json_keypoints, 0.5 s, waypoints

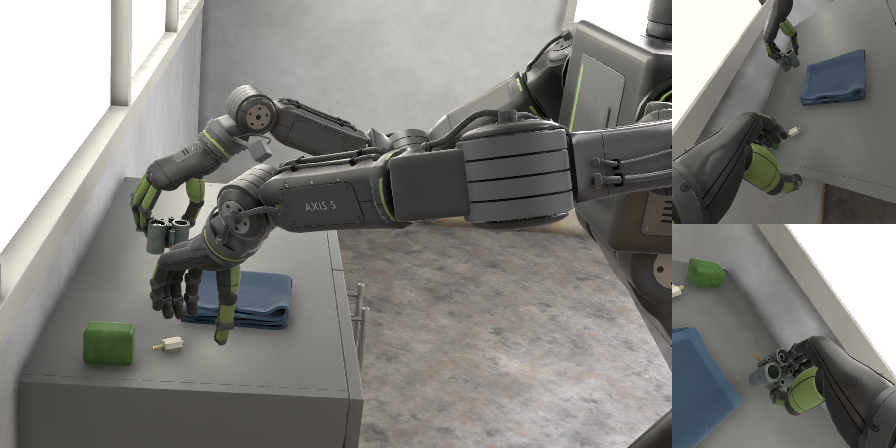R 661 -177 80, 14 -5 -99, 91 39 11, 34, tips 16 24 124, 20 73 125, 3 72 126, -13 71 121, -28 71 109. L 581 125 85, 3 -3 -100, -59 81 -4, 59, tips 15 -10 125, 21 -83 126, 4 -83 125, -13 -84 122, -27 -86 109. Camera 525 1118 594, -9 -93 -35, -99 6 9
{"right": {"points": [644.0, -171.1, 198.9, 636.0, -187.3, 77.3, 685.3, -166.4, 83.2], "thumb": [15.8, 23.6, 124.1], "index": [20.2, 73.5, 124.7], "middle": [3.4, 71.5, 126.2], "ring": [-12.7, 70.9, 121.2], "little": [-27.8, 71.2, 109.4]}, "left": {"points": [577.7, 128.4, 204.9, 557.6, 156.3, 83.4, 604.0, 92.9, 86.6], "thumb": [15.3, -9.8, 124.7], "index": [20.8, -83.4, 125.5], "middle": [3.6, -83.5, 125.4], "ring": [-12.9, -83.9, 122.0], "little": [-27.4, -85.8, 109.2]}}

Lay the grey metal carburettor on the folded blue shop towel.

{"right": {"points": [576.4, -96.9, 198.4, 569.7, -112.0, 77.9, 605.5, -96.8, 80.3], "thumb": [14.9, 56.9, 111.1], "index": [20.3, 62.1, 122.9], "middle": [4.8, 55.4, 120.1], "ring": [-12.4, 65.8, 120.2], "little": [-27.8, 71.1, 109.4]}, "left": {"points": [604.0, 89.5, 195.1, 584.3, 120.9, 74.4, 626.1, 54.2, 75.9], "thumb": [15.4, -9.9, 124.7], "index": [20.6, -84.0, 125.0], "middle": [3.7, -83.4, 125.1], "ring": [-12.8, -84.1, 122.0], "little": [-27.2, -85.5, 109.0]}}
